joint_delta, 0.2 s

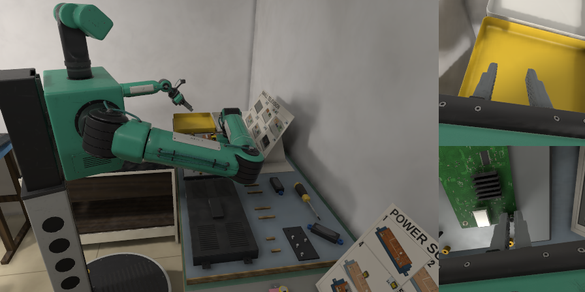R joints 73 26 -81 96 -105 92 -4, 583 -66 56, 1 1 -100, 95 -32 0, 8. L joints 27 69 -26 90 -103 48 -9, 669 544 96, 68 -19 -71, -27 -96 0, 42. Torso joints 649. Base. Camera -14 -1014 684, 45 78 -45, 87 -49 3

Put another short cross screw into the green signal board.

R498499500504496503524492 L499501500501501500500500 B500500500
